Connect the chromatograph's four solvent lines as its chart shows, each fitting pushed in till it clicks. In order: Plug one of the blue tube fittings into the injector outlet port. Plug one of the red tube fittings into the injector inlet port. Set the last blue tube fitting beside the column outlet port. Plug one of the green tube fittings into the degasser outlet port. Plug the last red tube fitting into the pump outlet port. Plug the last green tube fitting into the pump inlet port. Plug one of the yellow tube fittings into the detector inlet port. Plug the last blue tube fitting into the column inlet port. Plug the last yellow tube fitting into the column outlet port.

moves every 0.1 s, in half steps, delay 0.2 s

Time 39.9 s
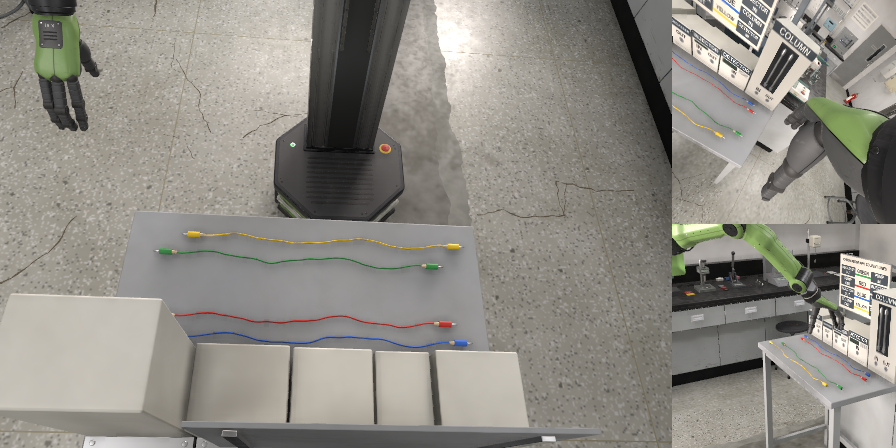C562 R410672398500600500503500400096t515488623i521606624m504606625r487607622e421573473

hold
Rm500498500
Ri498500500m500481499r500489501
Ri496500500m500456485r500458494
Ri495500500m502445462r502437467
Rm502459456r503449447
Ri498500500m502482469r502478457
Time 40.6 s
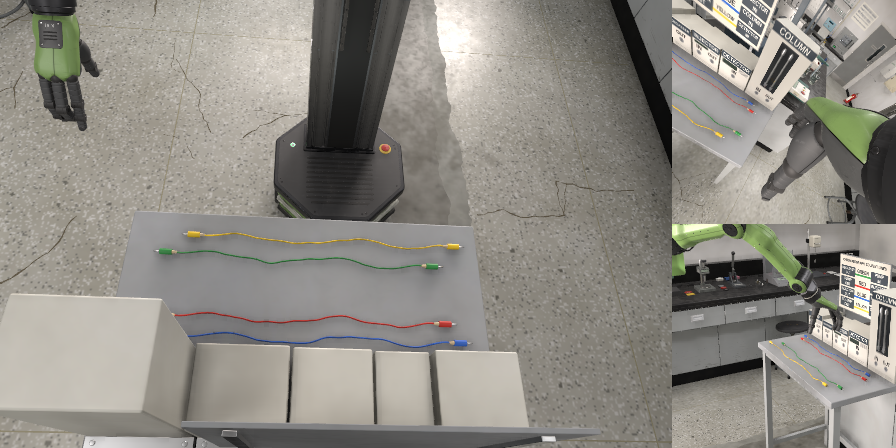C562 R410672398500600500503500400086t515488623i518605624m504572617r487577620e421573473

Rr501496479
Rm500499494r500499493
Rt500501500i500499500m500500495r500500495
R503504503498504500500t500509501i500491501
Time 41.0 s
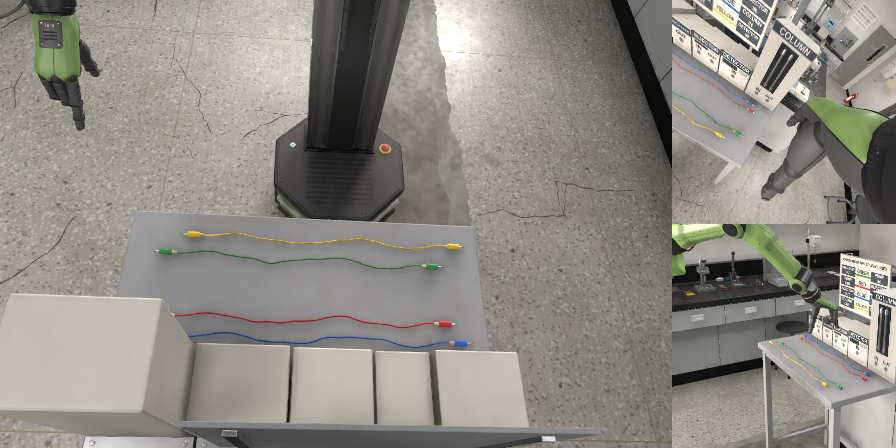C562 R410672398500600500503500400071t515488623i516605624m506543579r490540570e421573473

R507512511494510500500t500513501i500489501
R513520519489516499500t500514499i499485495
R519524526487520497500t500512493i500486489
R523526533485526498500t500513486i501486483
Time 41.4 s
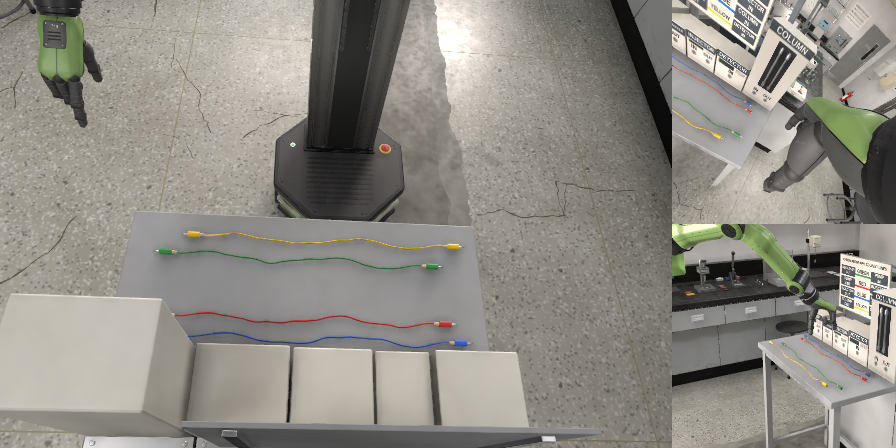C562 R411673399500600497498497400056t515498624i516595625m506544574r490540566e421574474

R526526537483530498500t500511485i501489488
R529522542484532500500t501512489i501490494
R532518543485532500500t501512495i501490499
R532514545485532500500i501494500
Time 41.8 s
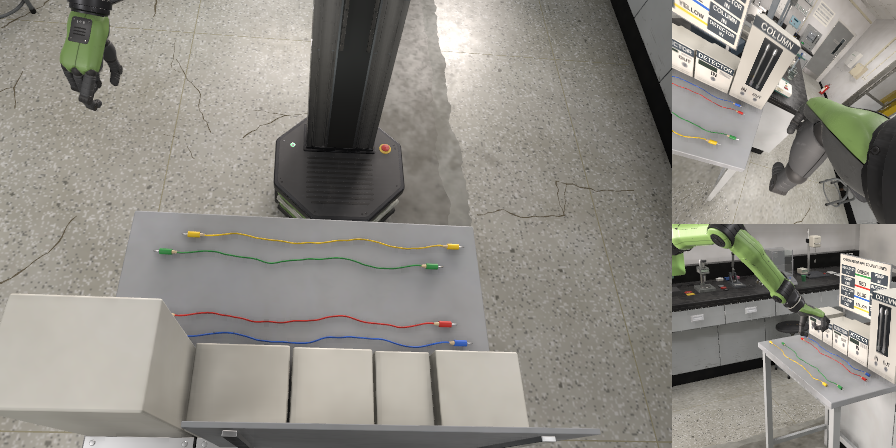C562 R416679406500599486478486403030t516514610i516576608m506544574r490540566e416580484

R530510546487532499500t501503499i501496500
R532504545489534499500
R530500546491534498500
R529498542491530498500t500502500
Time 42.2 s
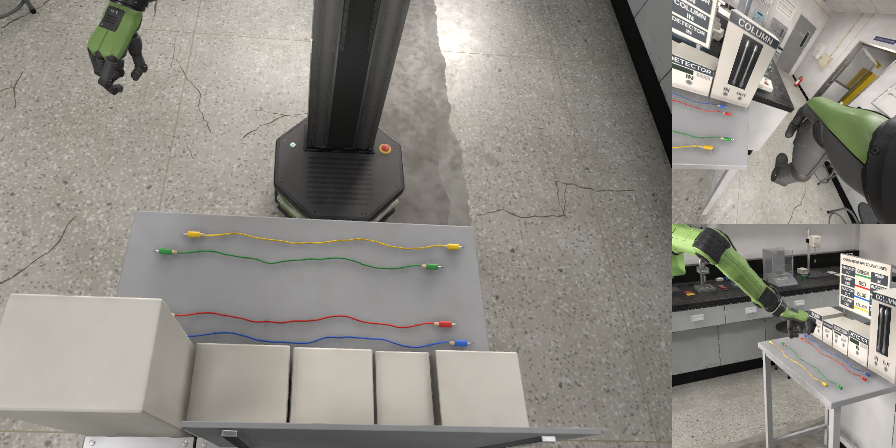C562 R422681415496597477457477413017t517524607i517568608m506544574r490540566e412590497

R526498537493526498500t499500500i500498499
R520496530495522497500t500505498i501493497m500500498r500500498
R514496523498516499500t500501499i500498499m501500500r500500499
R510498514500510498500t501506498i501495498m500500498r500500498
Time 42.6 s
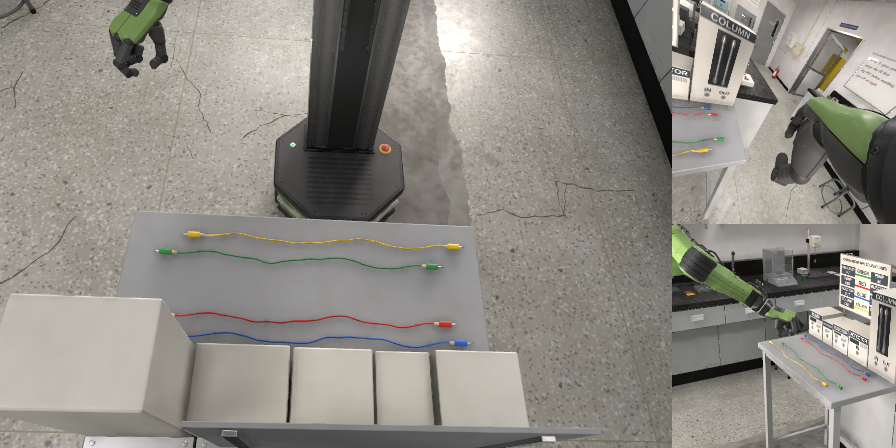C562 R428681423492596473439474425016t517524606i518567608m506544574r490540566e412603509

Rt500500501i499504501m500500501r500500501
R502500500500502500500
R500500500m500500502
hold
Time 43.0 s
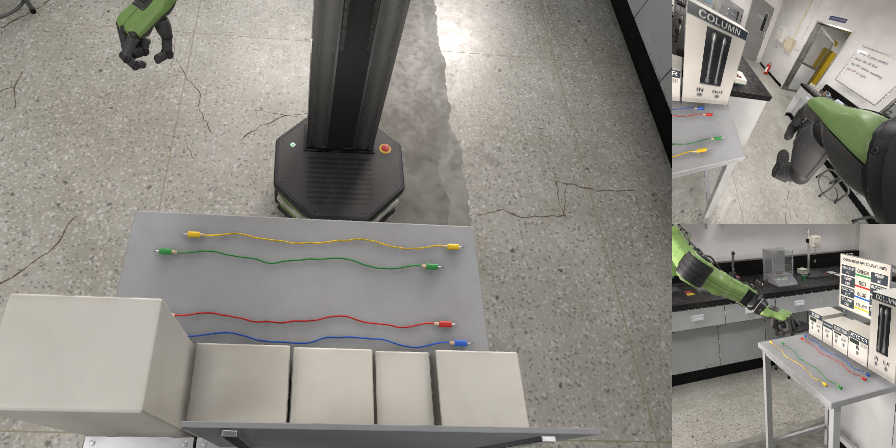C562 R429680425491596472434474430011t517528605i518565606m506543573r490540565e412607511

Ri500501501
hold
B503500495
B512500483
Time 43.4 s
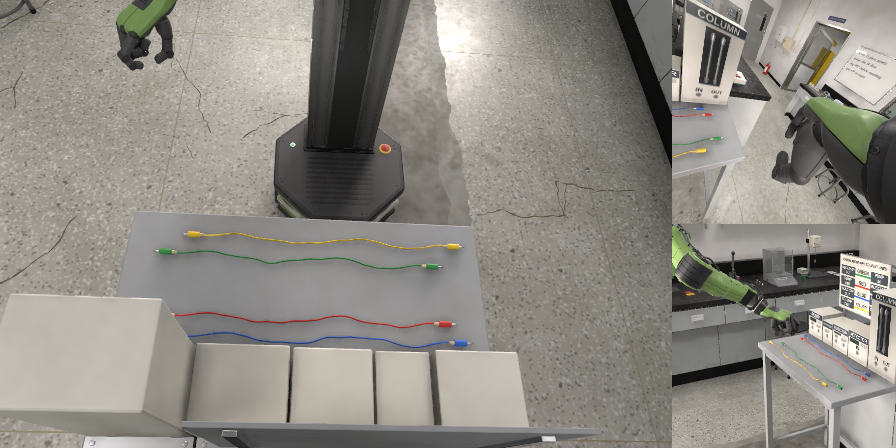C562 R429680426491596472434474430014t517527606i517568608m506543574r490540566e413608512

B524499465
R499502496 B535498449
B543498438
B548497433
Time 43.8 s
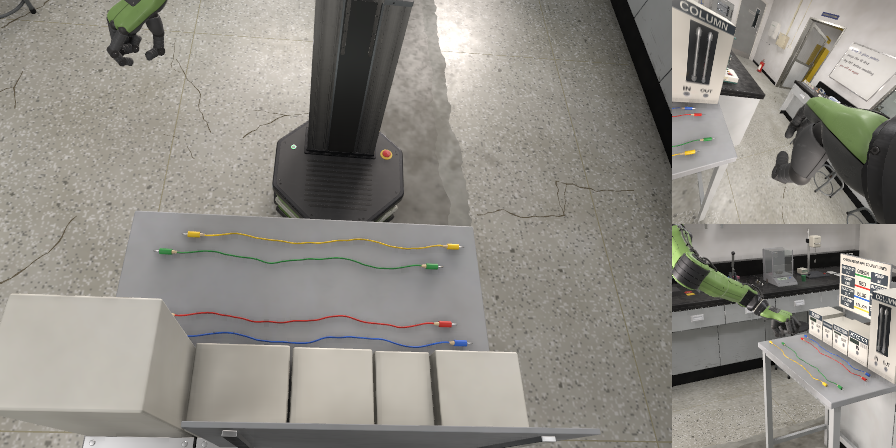C562 R422680428489596473429473435014t517527606i517568608m506543574r490540566e412608513

R497502499 B549497429
B547497432
B541498441
B533498453
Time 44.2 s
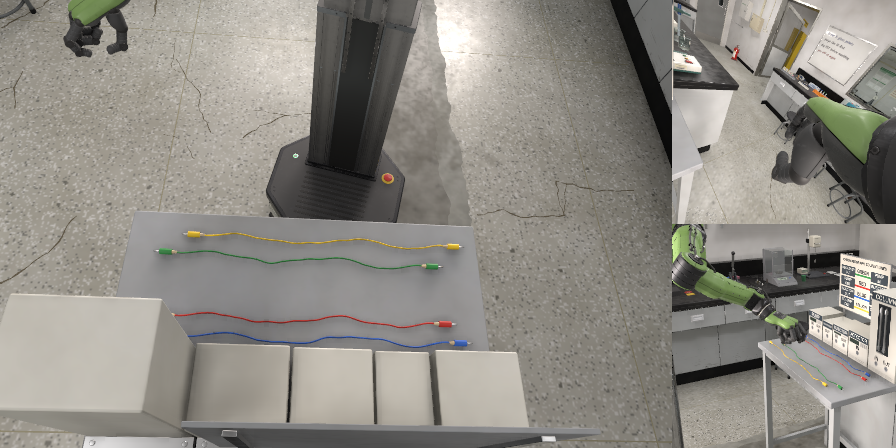C562 R403680431484596476418474450014t517527606i517568608m506543574r490540566e410607518

B522499468
R504496502 B511499486
R506496501 B502500501
B499500512
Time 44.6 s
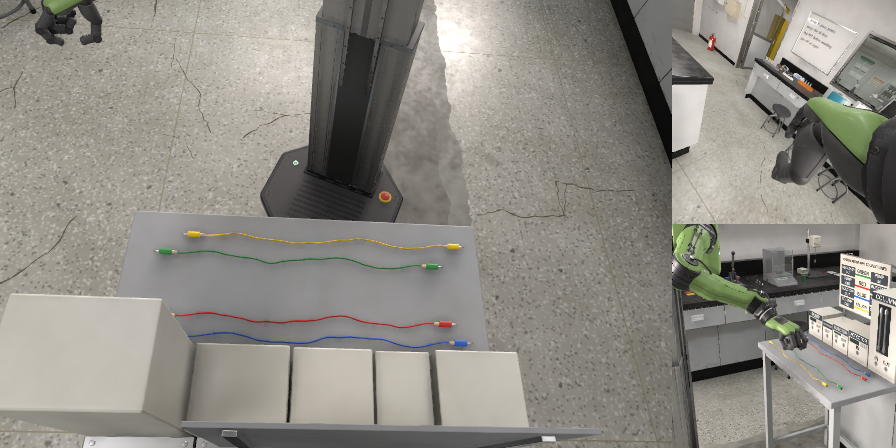C562 R391681436482596478412474461014t517527606i517568608m506543574r490540566e409607522

B499500521
B500500531
B500500540
B500500547
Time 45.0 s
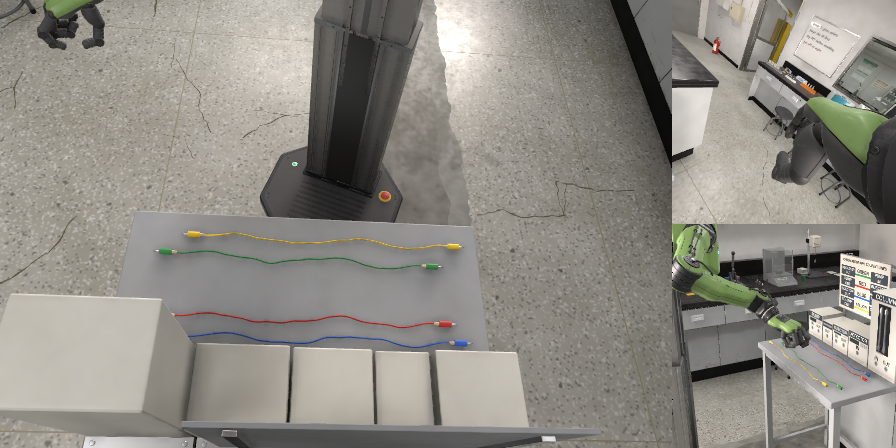C562 R395680430483596476414473456014t517527606i517568608m506543574r490540566e408609517

R502500499 B500500554
R503498501 B500500561
B500500568
R503500497500498500500 B500500573
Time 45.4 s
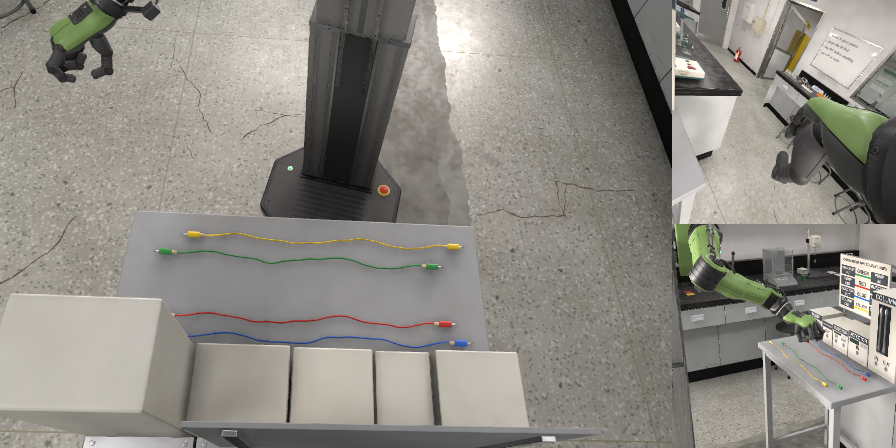C562 R406680409486596474422474443014t517527606i517568608m506543574r490540566e406609498

B500500578
R501500497 B500500581
B500500584
B500500585
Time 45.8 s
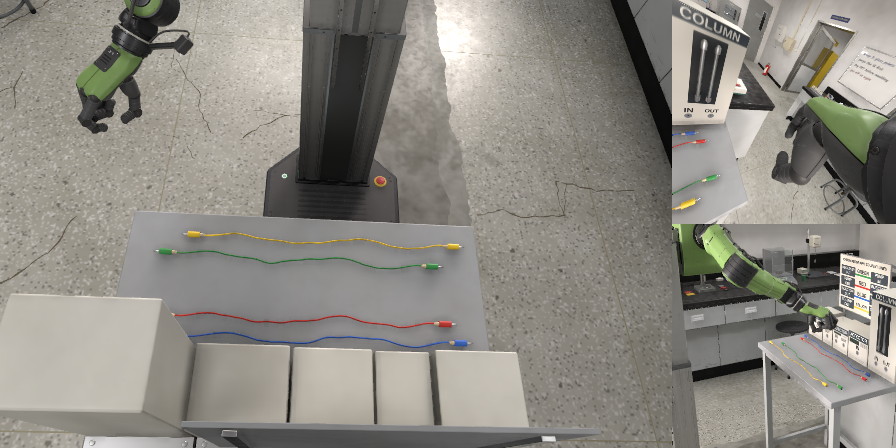C562 R424680386492596472435474429014t517527606i517568608m506543574r490540566e406609478

B500500586
B500500586
B500500584
B500500581
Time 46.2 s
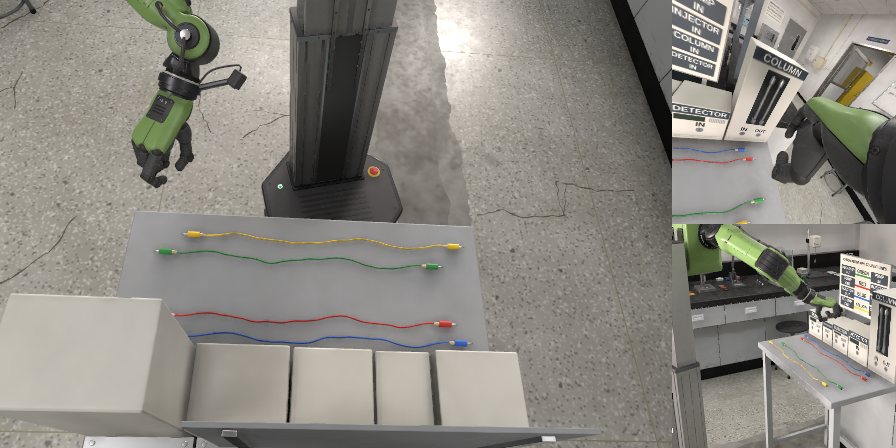C562 R457680361500596471457474414014t517527606i517568608m506543574r490540566e416609440

B500500578
B500499573
B500499567
B500499561
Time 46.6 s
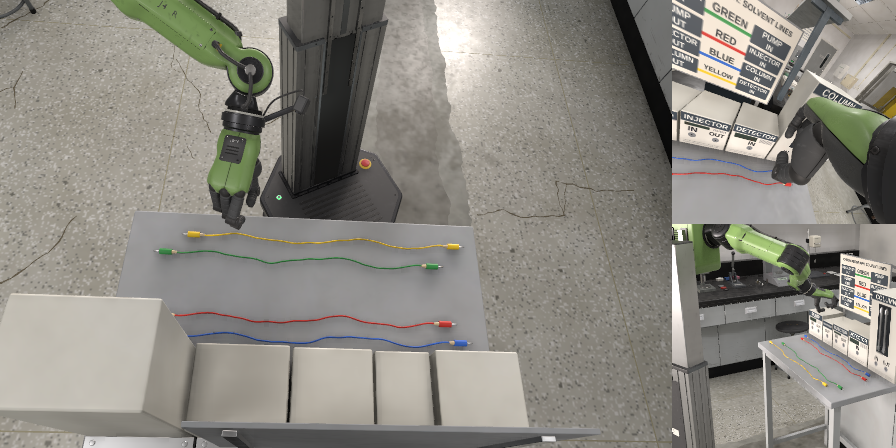C562 R485680348506596471475474407014t517527606i517568608m506543574r490540566e427609421

B500499555
B500499547
B500499539
R497500501 B501499530
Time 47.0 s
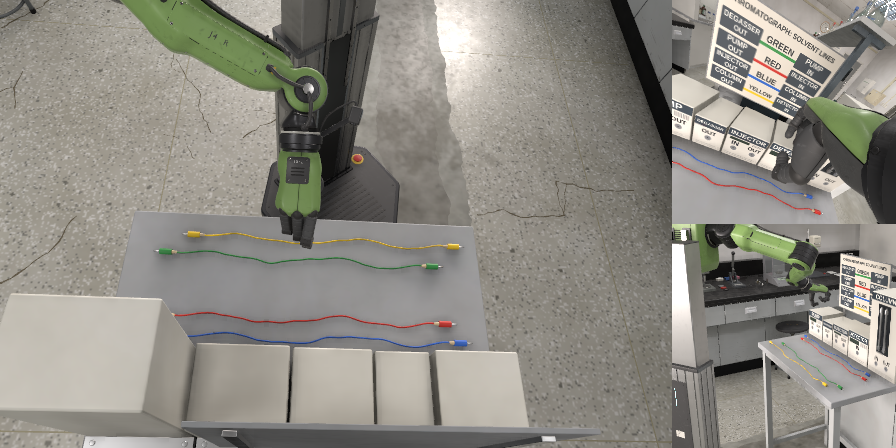C562 R510680343510596473492474404014t517527606i517568608m506543574r490540566e442609403

B501499521
B500499512
R497500501500502500500
hold
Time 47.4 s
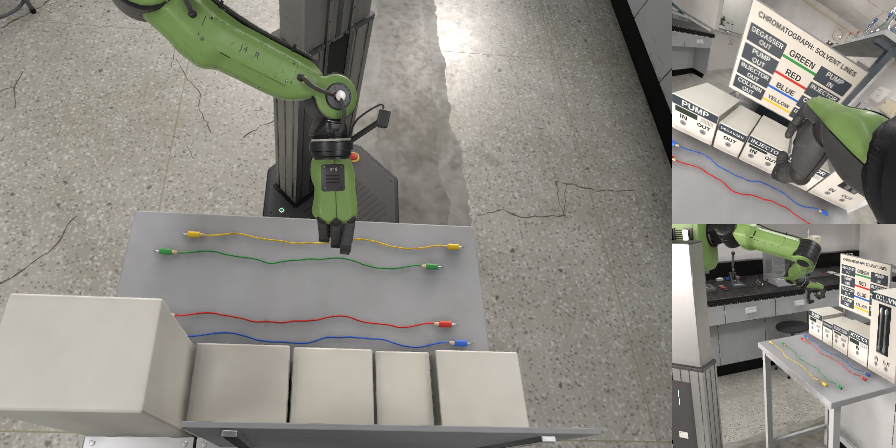C562 R522680341512596474500474404014t517527606i517568608m506543574r490540566e451608394

R499498502
hold
hold
B500500500
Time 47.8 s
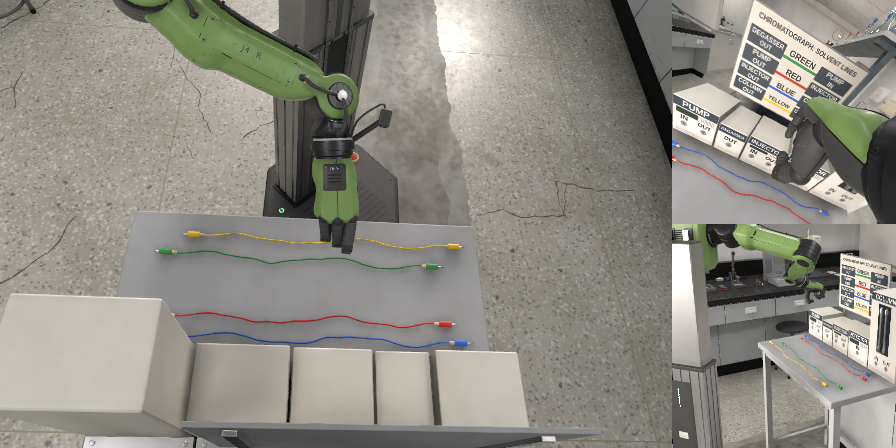C562 R522680341512596474499474404014t517527606i517568608m506543574r490540566e451608393

R500506500e500506500
R499518502e500518500
R500534500e499536502
R500546500e497560510
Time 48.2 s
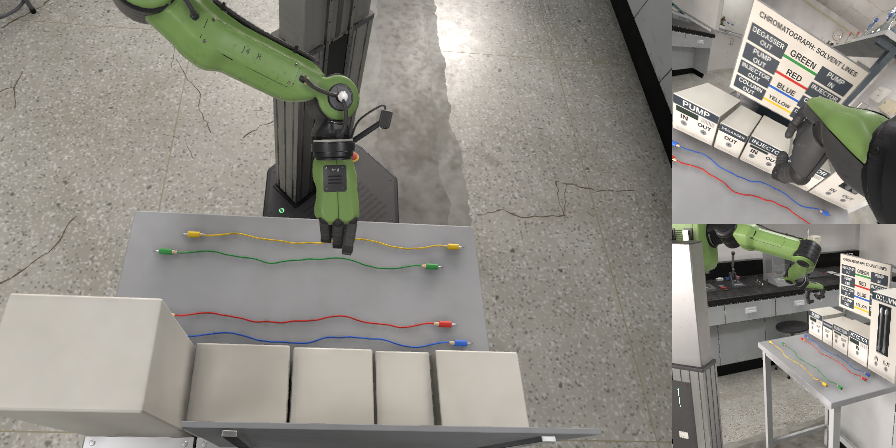C562 R522681341512596474499474404014t517527606i517568608m506543574r490540566e451609394

R500556500e494586524
R502550501e496572516
R502544501e499548502
R502542501e501542498
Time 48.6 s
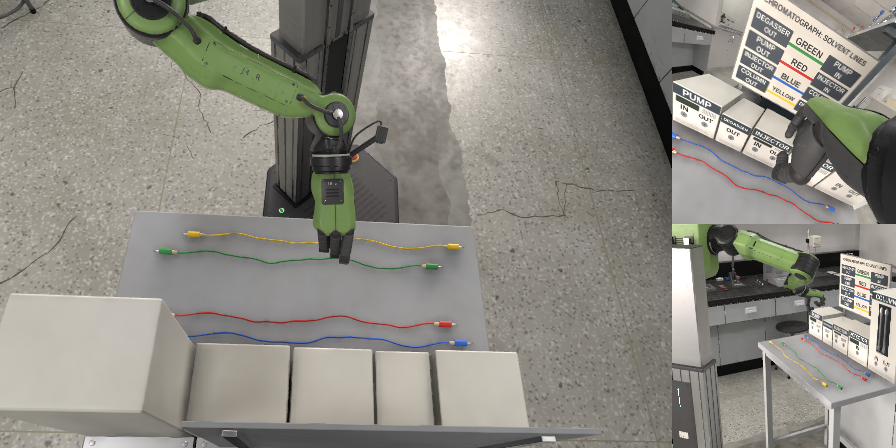C562 R522691341512596474499474403014t517527606i517568608m506543574r490540566e450621396

R502544501e501542498
R500544500e501542498
R500546500e499548502
R500546500e499548502
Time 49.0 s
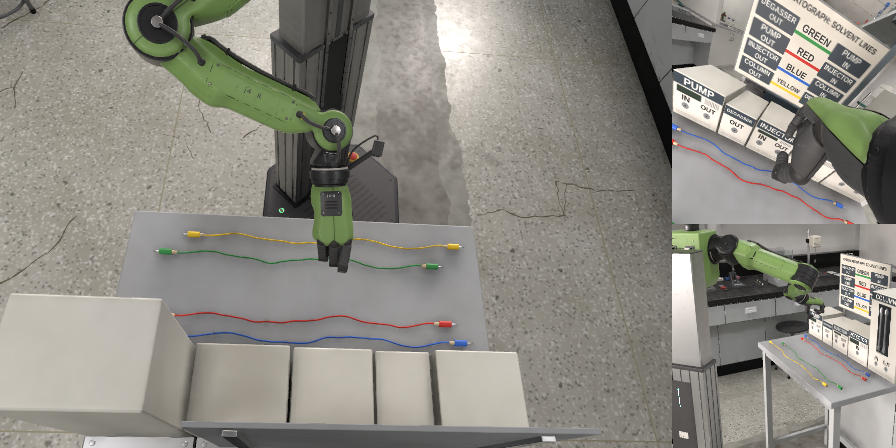C562 R522702341512596474499474403014t517527606i517568608m506543574r490540566e450633397

R500542500e501540498
R500538500e502528492
R502528501e507498474
R501514503e507490479
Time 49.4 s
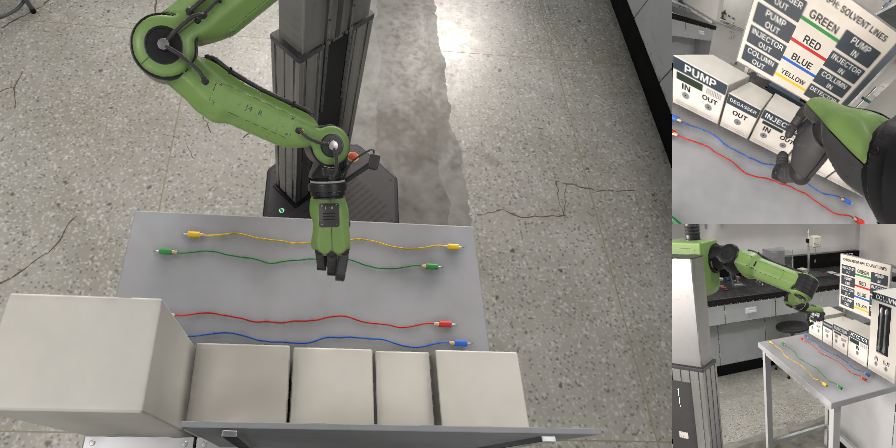C562 R522710341512596474499474403014t517527606i517568608m506543574r490540566e450641397

Re503492490
hold
hold
R498502499
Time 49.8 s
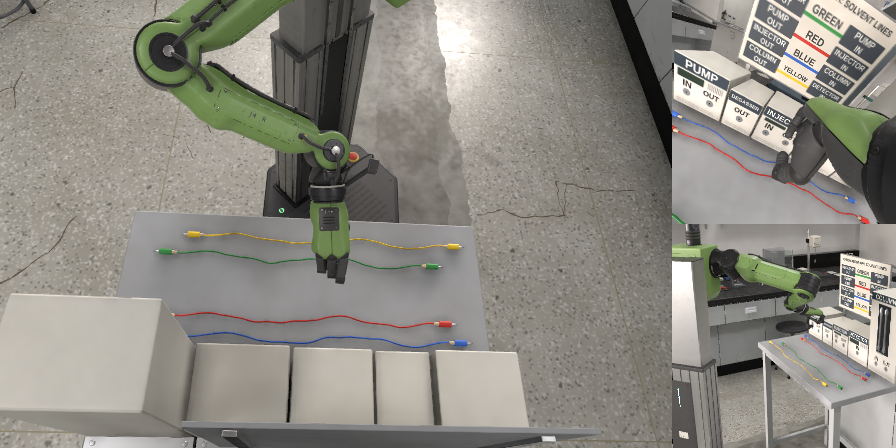C562 R523712341512596474499474404014t517527606i517568608m506543574r490540566e451640393

hold
E486505
E459514
E424527
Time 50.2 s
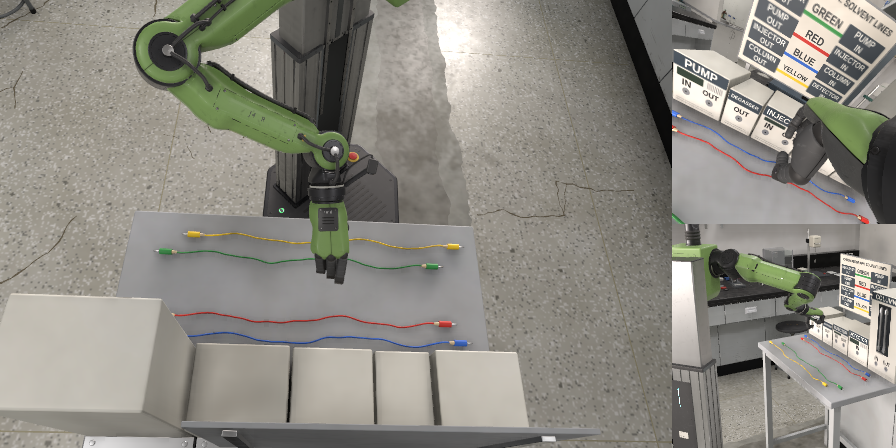C562 R522713341512596474499474404014t517527606i517568608m506543574r490540566e451640393

E394538
E376545
E374545
E389539
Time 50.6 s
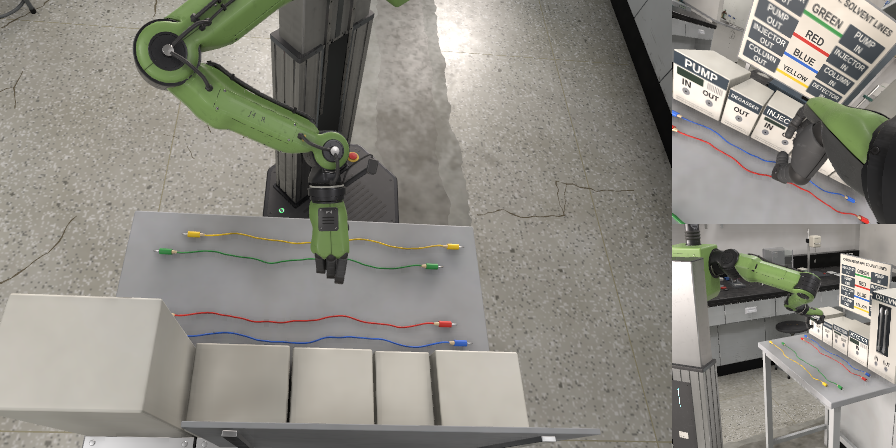C562 R522713341512596474499474404014t517527606i517568608m506543574r490540566e451640393

E421528
hold
hold
hold
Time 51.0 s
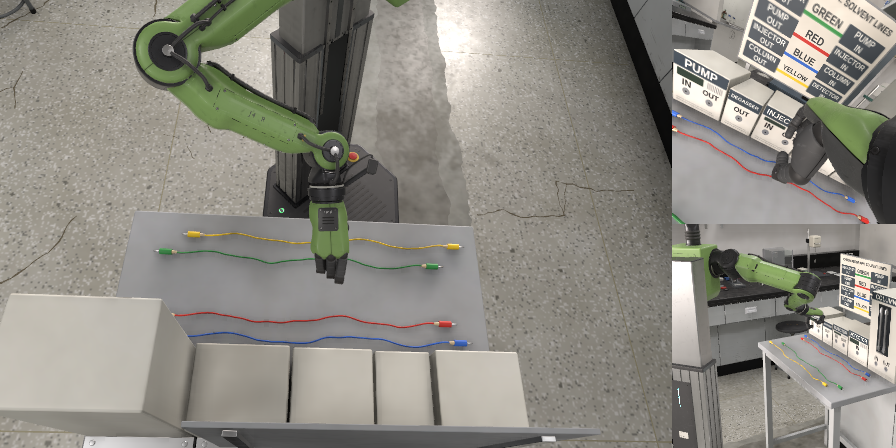C562 R522713341512596474499474404014t517527606i517568608m506543574r490540566e451640393

hold
hold
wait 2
R507506496500502494500
R517514493500502487500
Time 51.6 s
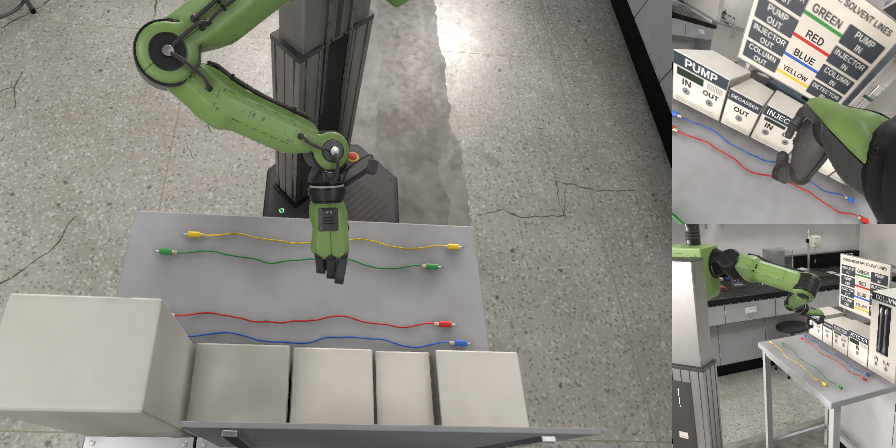C562 R522713341512596474499474404014t517527606i517568608m506543574r490540566e451640393

R531524486500504481500
R545534482501504477500
R564544476503506474500
R579550470504506474500
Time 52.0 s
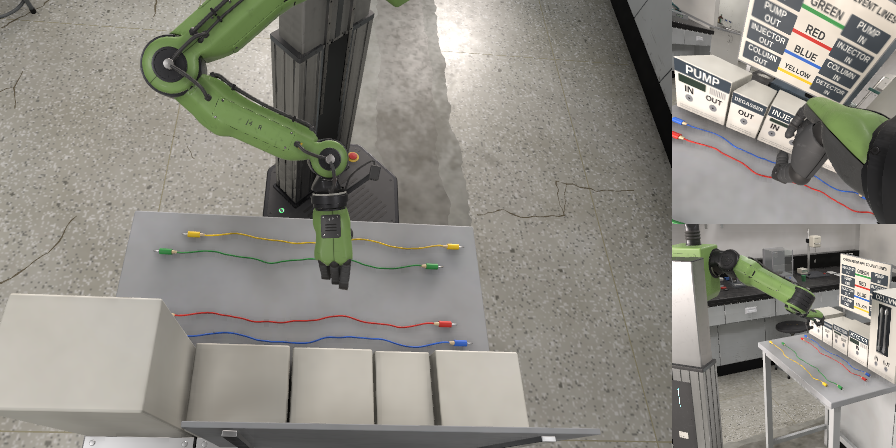C562 R527717340521594474494475403014t517527606i517568608m506543574r490540566e450654401

R588552467505506475500
R589548464506506477500
R590546466508506479500
R590546466509506481500
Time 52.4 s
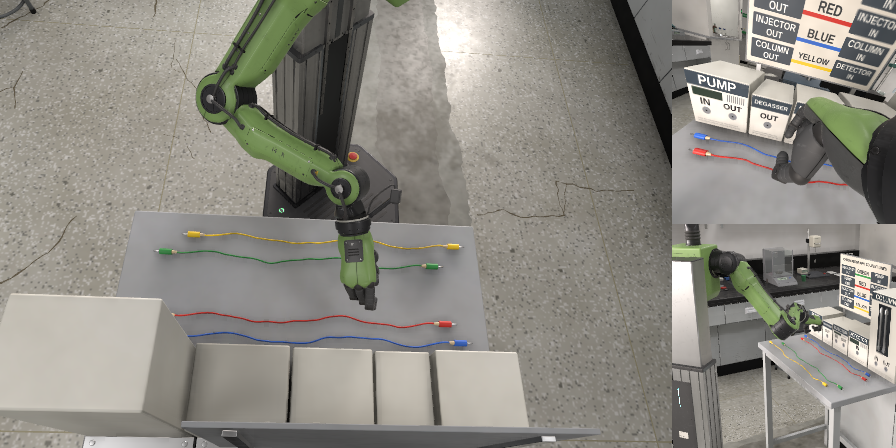C562 R544727334537590477486481403014t517527606i517568608m506543574r490540566e466684413

R591544468509504483500
R589540469510504484500
R582536473509504487500
R573530478509502489500
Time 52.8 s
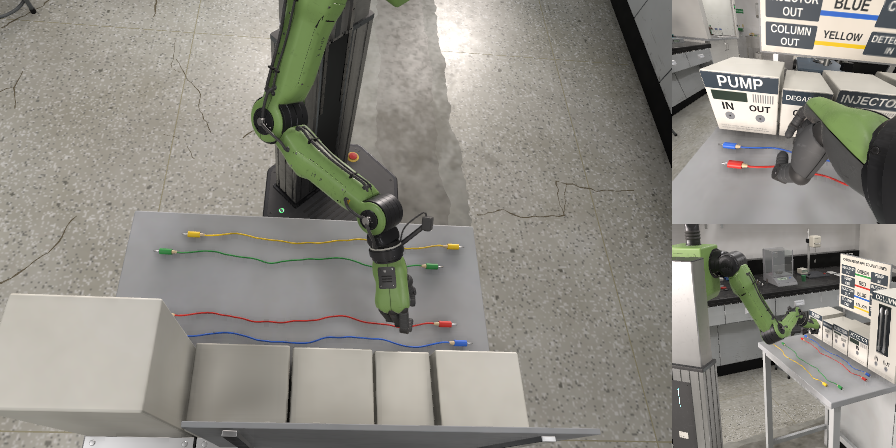C562 R563737328548586481481489402014t517527606i517568608m506543574r490540566e491698415

R558524484508502491500
R542516487506502494500
R527510492
R515506495501500498500
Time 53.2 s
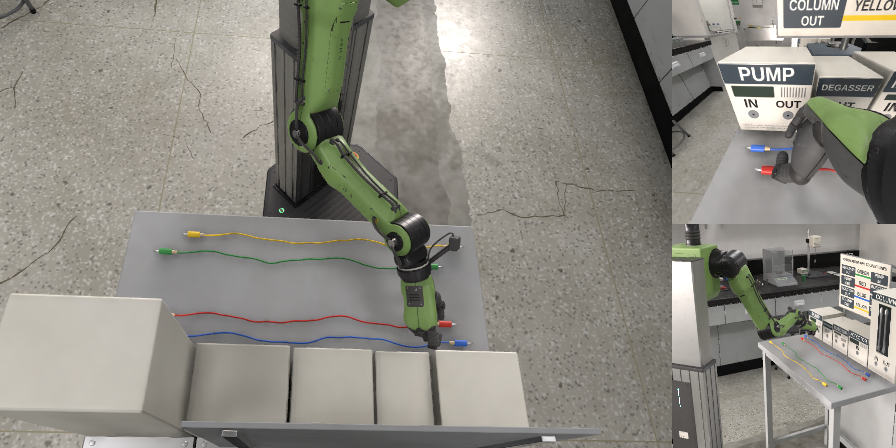C562 R579743324554583486478498402014t517527606i517568608m506543574r490540566e511700412

hold
R501500498
hold
hold
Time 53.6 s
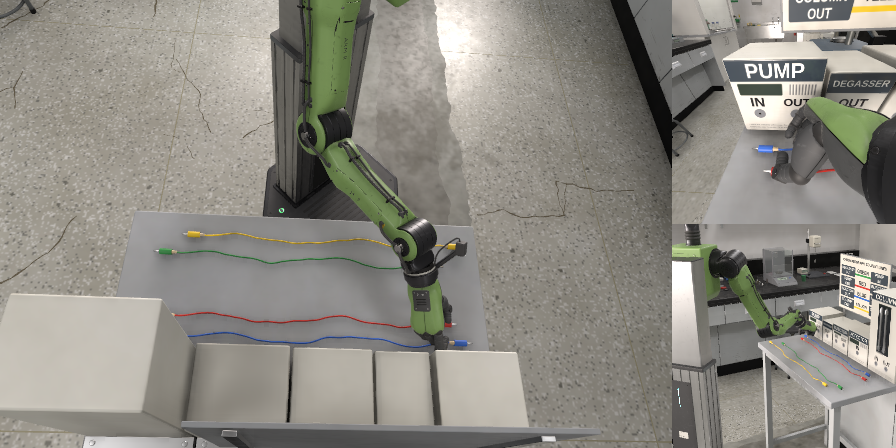C562 R581744323555582487478499402014t517527606i517568608m506543574r490540566e513700411

hold
R510506497
R519512494502498501500
R527520494502496501500
R531522493501494502500
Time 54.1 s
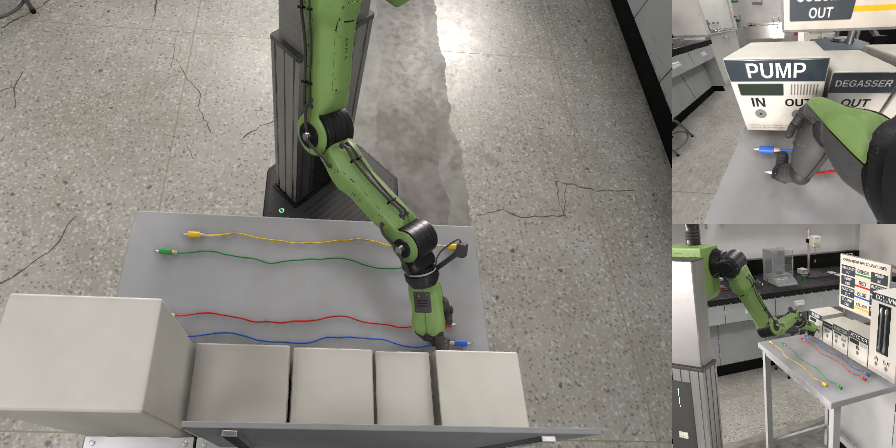C562 R582745322555582487479499402014t517527606i517568608m506543574r490540566e514699411

R527524494501494502500
R522520495
R512520498500498500500
R506514498500498500500
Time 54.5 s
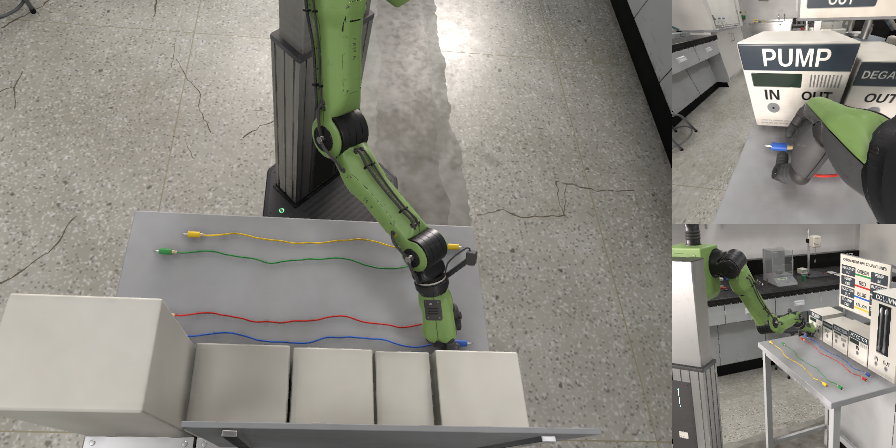C562 R589750321555583490482500402014t517527606i517568608m506543574r490540566e522698408

R502508499
R500502500
hold
hold
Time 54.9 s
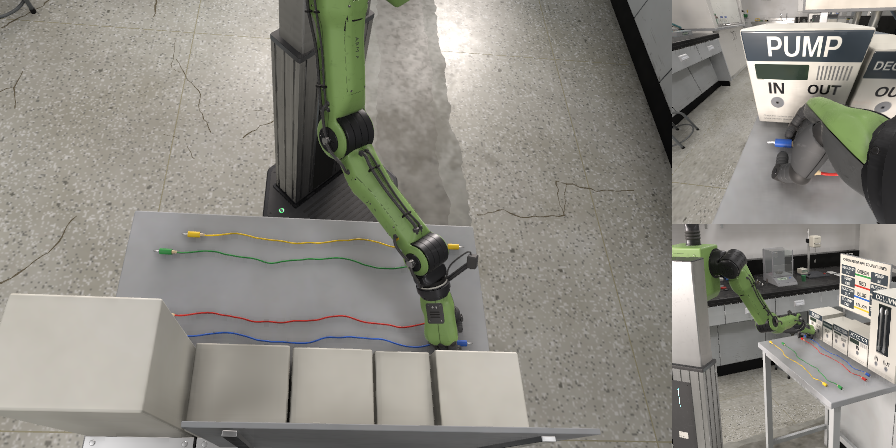C562 R589752321555583491483500401014t517527606i517568608m506543574r490540566e524697408

Rt500504500i500496500
Rt501505500i501495500
Ri501495500
Ri500495500
